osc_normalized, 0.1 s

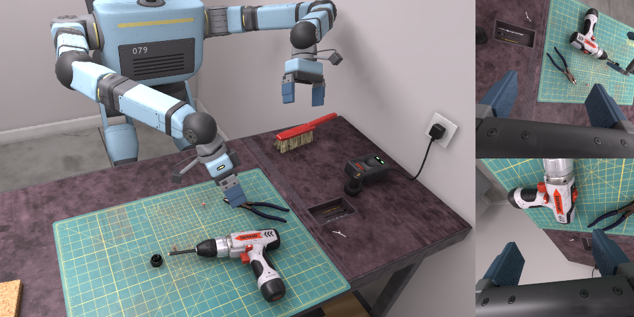R 887 -55 1077, 46 32 -83, -89 21 -41, 94. L 746 217 1198, 59 -22 -77, -2 -96 27, 94. Camera 1441 -378 1712, -66 39 -64, 44 89 9

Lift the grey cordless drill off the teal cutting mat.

[-0.001, 0.000, -0.055, 0.000, 0.000, 0.000, -1.00, 0.001, -0.002, -0.056, 0.000, 0.000, 0.000, -1.00]
